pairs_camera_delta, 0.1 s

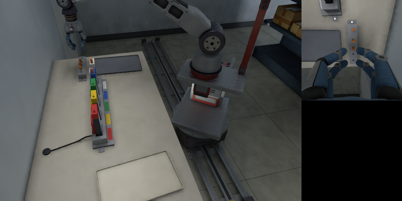R -415 -310 1215, 0 75 66, -98 14 -16, 22, tips 18 -19 147, 18 19 146, -18 19 147, -18 -18 146. Base. Camera 744, 0 -75 -66

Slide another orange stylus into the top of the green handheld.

position x=-13 y=+14 z=+46 rotation rx=+0.2 ry=-0.1 rz=+0.2 grip=-1 index index_x=+0 index_y=+0 index_z=+0 middle middle_x=+0 middle_y=+0 middle_z=+0 ring ring_x=+0 ring_y=+0 ring_z=+0 | base forward=+0 left=+0 turn_left=+0.0
